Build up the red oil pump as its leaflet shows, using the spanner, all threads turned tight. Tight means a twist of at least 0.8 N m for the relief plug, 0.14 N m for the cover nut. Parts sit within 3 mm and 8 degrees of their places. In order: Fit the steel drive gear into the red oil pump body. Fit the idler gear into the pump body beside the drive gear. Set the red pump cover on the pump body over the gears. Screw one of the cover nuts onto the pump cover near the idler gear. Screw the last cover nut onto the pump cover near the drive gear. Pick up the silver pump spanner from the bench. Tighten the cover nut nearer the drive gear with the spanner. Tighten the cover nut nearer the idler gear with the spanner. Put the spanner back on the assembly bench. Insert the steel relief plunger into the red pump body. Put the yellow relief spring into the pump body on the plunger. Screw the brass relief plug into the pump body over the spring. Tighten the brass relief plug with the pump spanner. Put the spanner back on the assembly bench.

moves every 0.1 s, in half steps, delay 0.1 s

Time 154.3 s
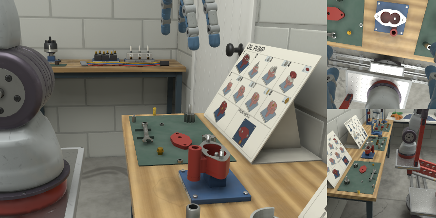C515 R512507407508599514530511405126t518426647i518574647m482574647r482426647e416423388

hold
B500500503
B500500510
B500500520
B500500530
B500500540
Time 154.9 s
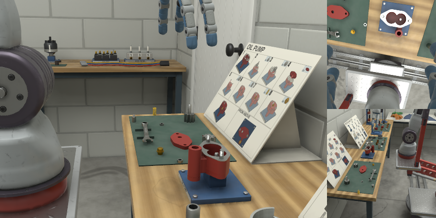C515 R510507415507599514535511407126t518426647i518574647m482574647r482426647e415423390

B500500549
B500500557
B500500564
B500500569
B500500574
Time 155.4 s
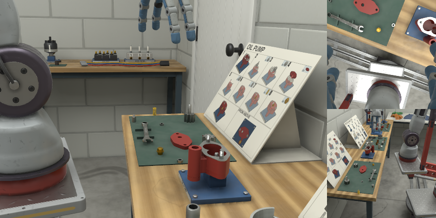C515 R500507443504599515552511415126t518426647i518574647m482574647r482426647e412423399

B500500577
B500500580
B500500581
B500500580
B500500578
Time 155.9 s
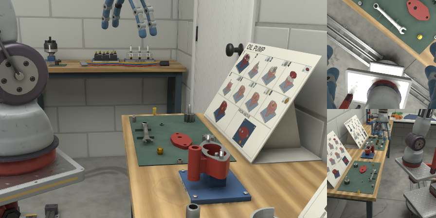C515 R472507484499599515577511437126t518426647i518574647m482574647r482426647e402423415

B500500575
B500500571
B500500565
B500500559
B500500551
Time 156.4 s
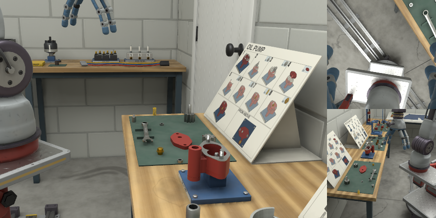C515 R441507509495599515590511458126t518426647i518574647m482574647r482426647e391423424

B500500543
B500500533
B500500523
B500500513
hold
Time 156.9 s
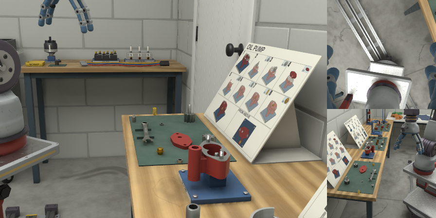C515 R426507517494599514594511469126t518426647i518574647m482574647r482426647e386423427

hold
hold
hold
hold
E489498
E466493
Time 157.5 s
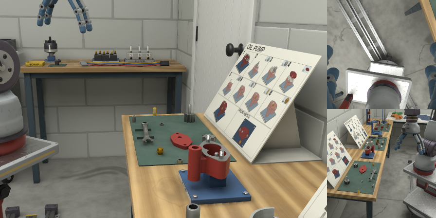C515 R426507517493599514594511469126t518426647i518574647m482574647r482426647e386423427

E435486
E403479
E376473
E357469
E347467
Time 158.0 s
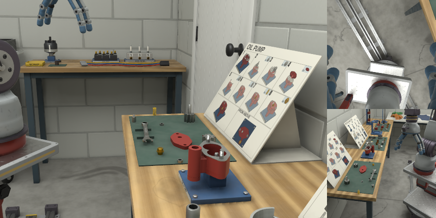C515 R426507517493599514594511469126t518426647i518574647m482574647r482426647e386423427

E348468
E359470
E379474
E408480
E443488
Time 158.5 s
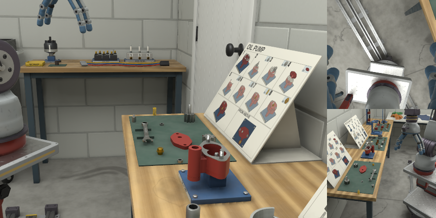C515 R426507517493599514594511469126t518426647i518574647m482574647r482426647e386423427

hold
hold
hold
hold
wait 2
R510502504502492498500t500501500i500499500m500499500r500501500
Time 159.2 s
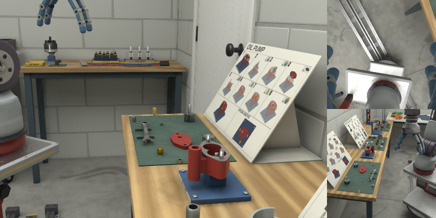C515 R426507517493599514594511469126t518426647i518574647m482574647r482426647e386423427

R520502510502484494500t500504500i500496500m500496500r500504500
R534504518504474490500t500508500i500492500m500492500r500508500
R546506522506464488500t500510500i500490500m500490500r500510500
R558508526506454484500t500510500i500490500m500490500r500511500
R568510530504446480500t500508500i500490500m500490500r500511500
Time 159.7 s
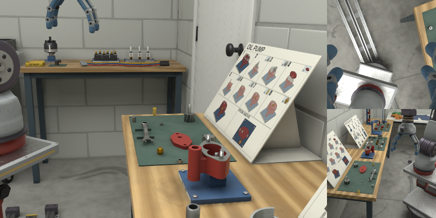C515 R435508521497599517600504492113t518435647i518564647m482564647r482436647e388422433

R578512530504440478500t500506500i500489500m500489500r500511500
R586514526504438476500t500505500i500489500m500489500r500511500
R588516522502438474500t500506500i500489500m500489500r500511500
R588516520498436472500t500507500i500489500m500489500r500511500
R590516518496436472500t500508500i500489500m500489500r500511500
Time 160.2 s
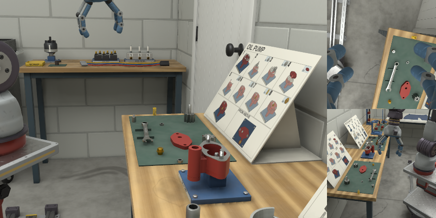C515 R457512528507598520587484547087t518446647i518549647m482549647r482452647e396421446

R590518512496436472500t500508500i500489500m500489500r500511500
R592520508494438472500t500508500i500489500m500489500r500511500
R592520504492438472500t500509500i500488500m500488500r500512500
R592522502488438472500t500509500i500488500m500488500r500512500
R592522496486438472500t500509500i500488500m500488500r500512500
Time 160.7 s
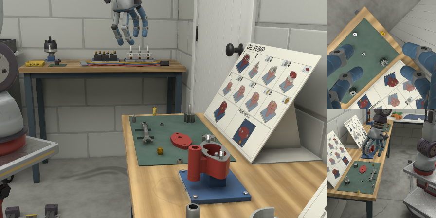C515 R480516530518596522545472585062t518457647i518534647m482534647r482466647e405422455

R594524494486438472500t500510500i500494500m500494500r500506500
R592524488484438472500t500510500i500495500m500495500r500505500
R590524486482440472500t500511500
R584524484480444472500t500504499i500493498m500493498r500506498
R574522482482452476500t500512496i500481493m500481493r500518493
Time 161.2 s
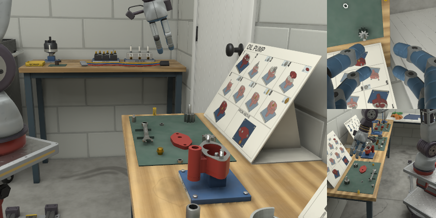C515 R508523527530593522479484597033t518474647i518523647m482523647r482478647e420425463

R560518484484460482500t500503500i500500499m500500499r500499500
R544514486488470486500t500504499i500497499m500497499r500503499
R530510490492480490500t500498501i500510503m500510503r500490503
R514506494496490494500t500499501i500506502m500506502
R504502500
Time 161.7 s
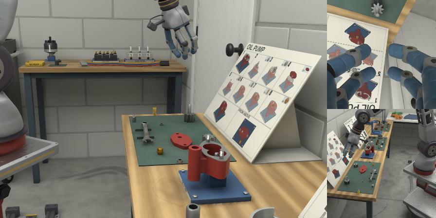C515 R520527523535591521451499587022t518479645i518517645m482517645r482483645e426427465

Rr500498501
hold
hold
R500508500e500508502
R500520502e500520504
R500536502e500532504
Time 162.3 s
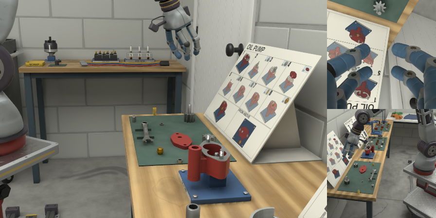C515 R521529523536591521450500587028t518478647i518522646m482522646r482478647e427429466

R500546500e502540506
R500554500e504542506
R500546500e502540504
R500540500e500538502
R500538498e500538502
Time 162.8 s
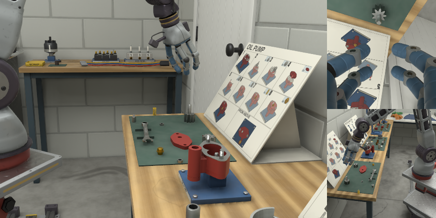C515 R521540524536591521450500587028t518478647i518522646m482522646r482478647e427438467

R500542498e500538502
R500540500e500540502
R500540500e500540502
R500540498e500540500
R500538498e498540500
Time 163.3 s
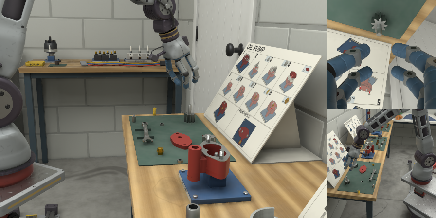C515 R521551523536591521450500587028t518478647i518522646m482522646r482478647e427448467

R500530500e496540498
R500514500e496526498
hold
hold
hold
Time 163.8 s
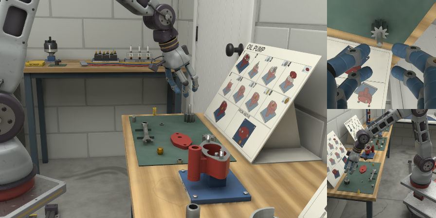C515 R521557523536591521450500587028t518478647i518522646m482522646r482478647e426456467

hold
R500502502t500501500
R508506504r500501500
R518514508t500505498i500493498m500493498r500507498
R528526512t500502500i500499500m500499500r500502500
R530538514500498500500t500502499i500497499m500497499r500503499
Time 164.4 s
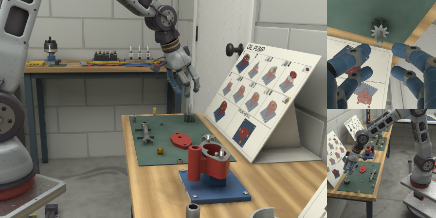C515 R523558524536591521450500587026t518479646i518521646m482521646r482479646e428457468

R522540510t500507498i500490497m500490497r500510497
R510536506t500501500i500499500m500499500r500501500
R504530502t500505499i500493498m500493498r500508498
R502524500t500496502i500505502m500505502r500494502
R500514500
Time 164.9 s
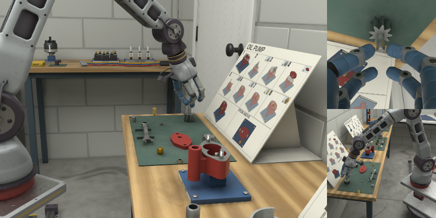C515 R527568526536591521449500586013t518485645i518514644m482514644r482487645e436460473

hold
Ri500503501m500503501
Rt500502500i500500501m500500501r500501501
Rt500505500i500496500m500496500r500504500
Rt500505500i500496500m500496500r500505500
Rt500505500i500495500m500495500r500506500
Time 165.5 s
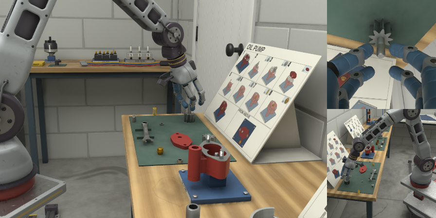C515 R527569526536591521449500586016t518484647i518517646m482517646r482483647e436461473

Rt500505500i500496500m500496500r500505500
Rt500505500i500496500m500496500r500505500
Rt500500499i500495500m500495500r500505500
Rt500499499i500499500m500495500r500505500
Ri500500499m500495500r500505500
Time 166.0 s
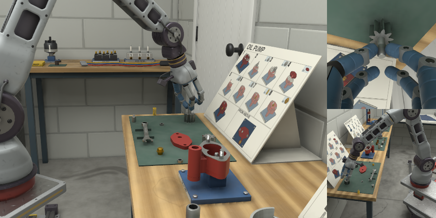C515 R527569526536591521449500586009t518487647i518512647m482511647r482491647e436461473

Ri500501500m500495500r500505500
Rt500503499i500495498m500497498r500504498
Rt500508497i500487495m500490495r500511494
hold
hold
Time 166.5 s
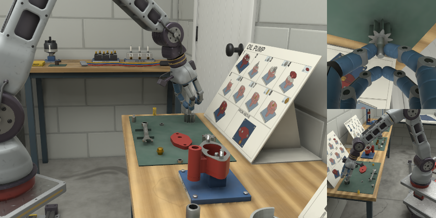C515 R527570526536591521449500586007t518488646i518510646m482507646r482495646e436461473

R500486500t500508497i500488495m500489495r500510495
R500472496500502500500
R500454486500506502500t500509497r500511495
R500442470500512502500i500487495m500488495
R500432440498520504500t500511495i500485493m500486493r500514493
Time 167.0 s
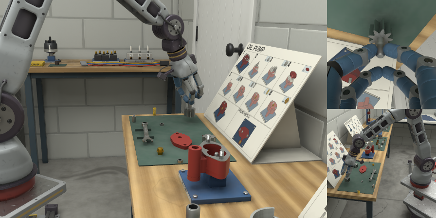C515 R527563524536591520452500588006t518488646i518510646m482507646r482495646e434459471

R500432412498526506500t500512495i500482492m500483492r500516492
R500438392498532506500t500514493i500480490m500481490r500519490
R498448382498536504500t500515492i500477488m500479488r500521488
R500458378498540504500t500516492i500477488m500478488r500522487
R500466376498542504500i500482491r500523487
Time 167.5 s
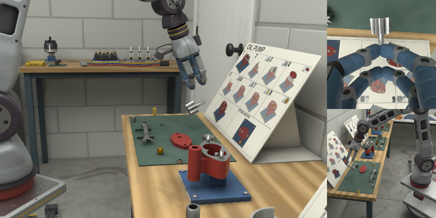C515 R527545494536593508482499598000t519493644i518504644m482506645r482495646e421454458

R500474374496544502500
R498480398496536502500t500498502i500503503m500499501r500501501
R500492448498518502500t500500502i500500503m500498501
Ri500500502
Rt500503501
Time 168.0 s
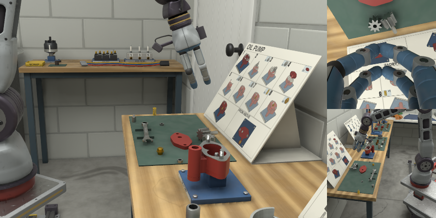C515 R526541473535594498506500600000t519491646i518506647m482507647r482494647e416453454

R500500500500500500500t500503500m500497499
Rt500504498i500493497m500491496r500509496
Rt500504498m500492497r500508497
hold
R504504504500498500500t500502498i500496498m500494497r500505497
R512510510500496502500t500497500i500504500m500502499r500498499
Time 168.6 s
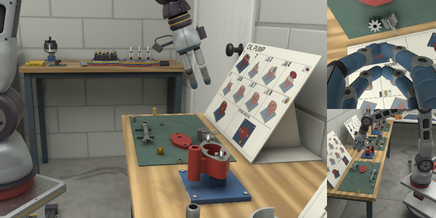C515 R526541473535594498506500600000t519492647i518505647m482506647r482494647e417453454

R522524514498488504500t500490500i500513500m500511499r500488499
R528544518498480508500t500489500i500515500m500514499r500486499
R532560522496470510500t500491500m500512500r500488500
R534572522496458512500
R532574520498454514500
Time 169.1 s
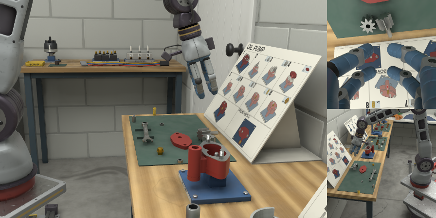C515 R533552478529596502487502599022t519481647i518518646m482519646r482481646e432457458

R528568516500458512500
R520556514500468508500
R512542510500482504500
R508524504500492502500
R504510502
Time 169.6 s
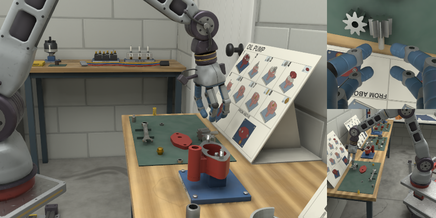C515 R538567482519598508459500591024t519480647i518520646m482520646r482480646e445462460

R500502500
hold
hold
hold
R510512504t500501500i500499500m500499500r500501500
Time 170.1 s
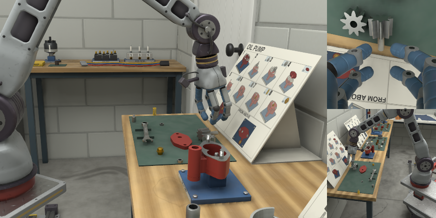C515 R539568482519598509459500591024t519480647i518520646m482520646r482480646e445462460

R520524510t500503499i500496499m500497499r500504499
R520536510t500505498i500493498m500493498r500508498
R514540506t500501500i500499500m500500501r500501500
R506538502t500499501i500502501m500501501
R500530500
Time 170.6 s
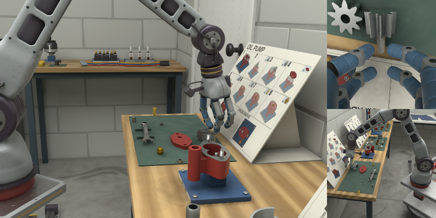C515 R543576484519598509459500591017t519483646i518516646m482517646r482484646e451465461

R500516500
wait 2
Rt500502500i500498500m500499500r500501500
Rt500505500i500495500m500495500r500504500
Rt500505500
Rt500505500i500495500m500495500r500504500
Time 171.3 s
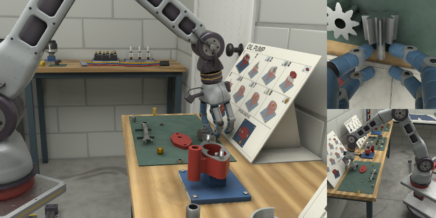C515 R543579484519598509459500591018t519483647i518517647m482517647r482483646e452466462

Rt500505500i500495500m500495500r500504500
Rt500503500i500495500m500495500r500504500
Rt500500499i500499500m500495500r500504500
Rt500499499m500495500r500504500
Rm500495500r500504500
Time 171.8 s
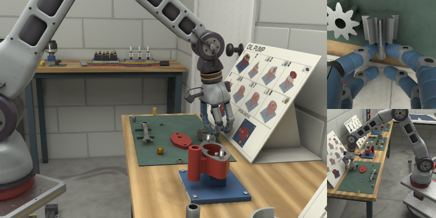C515 R543579484519598509459500591009t519487647i518513647m482510647r482489646e452466462

Rm500496500r500504500
Rm500497500r500505500
Rt500502499i500496498m500497498r500502499
Rt500506498i500491496m500492496r500507496
hold
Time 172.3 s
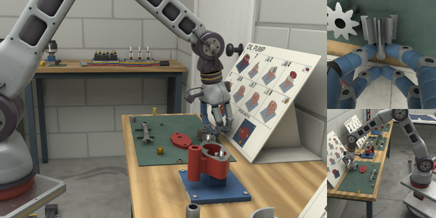C515 R543579484519598509459500591009t519487646i518512646m482505646r482493646e452466462

Ri500492497
hold
hold
R496492498
R494484496
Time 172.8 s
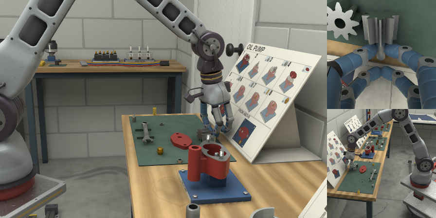C515 R542578484519598509459500591008t519488646i518511646m482505646r482493646e452466462

R490482496
R490484496
R488484494
R486484492
R486486492
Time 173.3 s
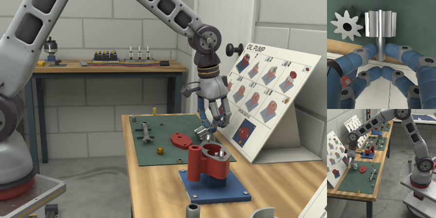C515 R540574482519598509459500591008t519488646i518511646m482505646r482493646e449464461

R486488494
R484490494
R484490492
R484492492
R484494492
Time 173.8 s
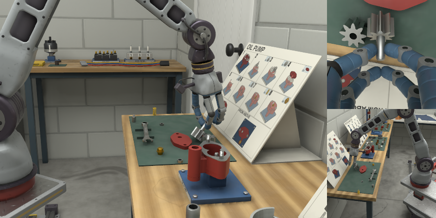C515 R536571480519598509459500591008t519487646i518511646m482505646r482493646e444462459

hold
R496498498
hold
hold
R502494508504498492500
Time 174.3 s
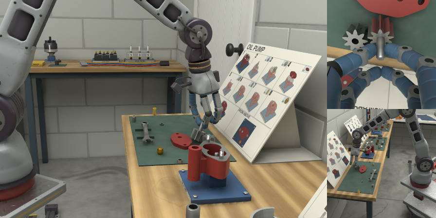C515 R534571480519598509459500591008t519487646i518511646m482505646r482493646e442461459

R504490516508500484500
R504492516508500480500
R504498512508500482500
R502500510508500484500
R498504508506500488500
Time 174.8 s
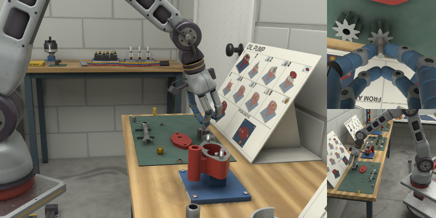C515 R535569483533593515459500591008t519487646i518511646m482505646r482493646e437459458

R494504502504500492500
R492504498
R488504494
R488506494i500494498
Ri500494498
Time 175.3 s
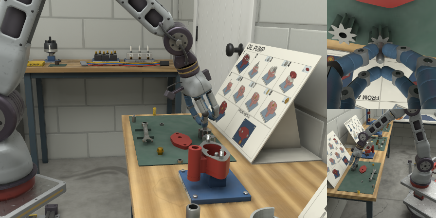C515 R533570483537591517458500591000t518491645i518506644m482505646r482493646e434457457

R498502500m500492497r500507498
Rt500498502i500504503m500499501r500500501
Rt500501502i500501503r500503501
Rt500502501i500499502m500499500
Rt500501500i500502500m500503499r500499499
Rt500496500i500505500m500507499r500495499
Rt500492500i500509500m500509499r500491499
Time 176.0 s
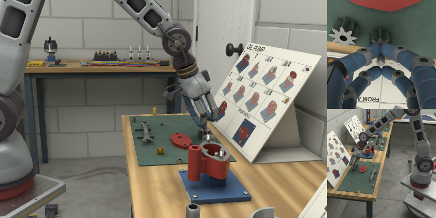C515 R533571483537591517459500591000t518492647i518507647m482507647r482492647e434457457

Rt500491500i500510500m500510500r500490500
hold
hold
Rm500502500
R504498502t500499500
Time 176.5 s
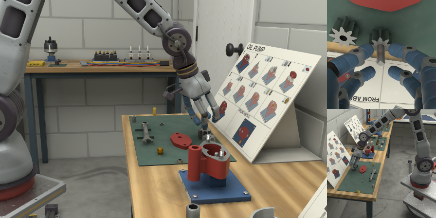C515 R533571483537591517459500591020t518482647i518518647m482518647r482482647e434457457

R508496504
R512494504
R512494504
R510496504
R504498502
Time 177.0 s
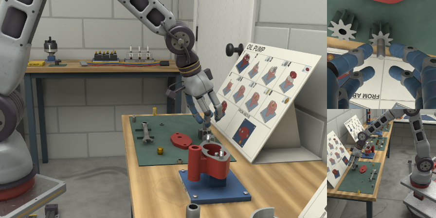C515 R535570484537591517459500591021t518481647i518518647m482518647r482482647e436458458

hold
Rt500501500i500499500m500499500r500501500
Rt500504500i500496500m500496500r500504500
Rt500505500i500495500m500495500r500505500
Rt500505500i500495500m500495500r500505500
Rt500505500i500495500m500495500r500505500
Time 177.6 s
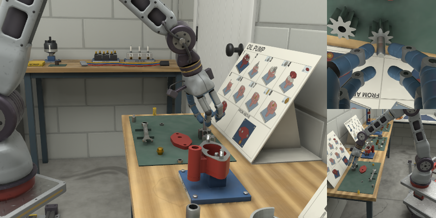C515 R535569484537591517459500591015t518485647i518516647m482516647r482484647e436458458

Rt500505500i500495500m500495500r500505500
Rt500500499i500495500m500495500r500505500
Rt500499500i500500499m500494500r500505500
Ri500500499m500494500r500505500
Rt500503499i500495498m500497499r500503499
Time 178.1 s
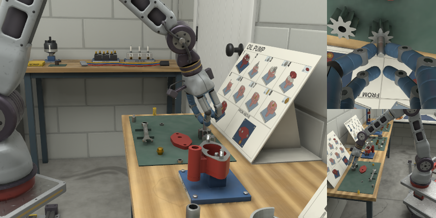C515 R535569484537591517459500591010t518486647i518512647m482509647r482491647e436458458

Rt500510496i500485494m500489494r500511494
Rt500516493i500476490m500481489r500519489
Rt500518492i500474487m500478487r500522487
hold
hold
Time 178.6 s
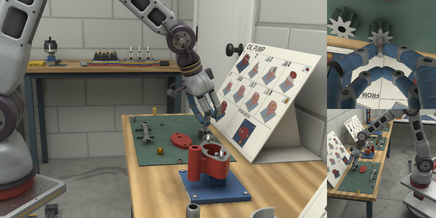C515 R535569484537591517459500591006t518488646i518510646m482505645r482495645e436458458

R500486500
R500472500t500512495i500482492m500486493r500514493
R500452498500502500500t500510495i500484493m500488494r500512494
R498436492500504500500t500508497i500488495m500492496r500508496
R496412480500506502500t500510496i500485494m500489495r500511495
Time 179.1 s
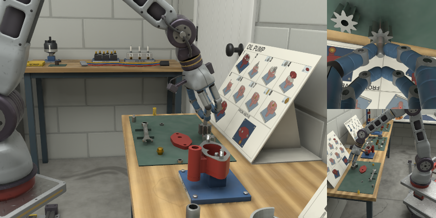C515 R535564484537591517459500591006t519488647i518510647m482505646r482494645e433457457

R496396464500510502500t500512495i500483492m500487493r500514493
R492396440500516502500t500514494i500480491m500484492r500516492
R488410418498522502500t500515493i500478489m500482490r500518490
R486434398498526502500t500517492i500476487m500480489r500520489
R484456386498530500500t500518491i500475486m500479488r500521488
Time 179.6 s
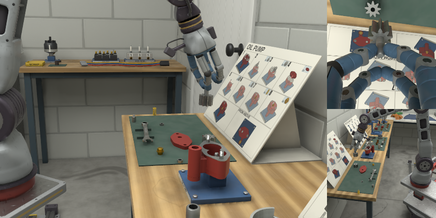C515 R534539471538592512471500596006t519488647i518510647m482505645r482494645e420453453

R484478378500532500500
R484496374500532500500
R484514374498530500500
R486524378498526500500
R488532390498520498500
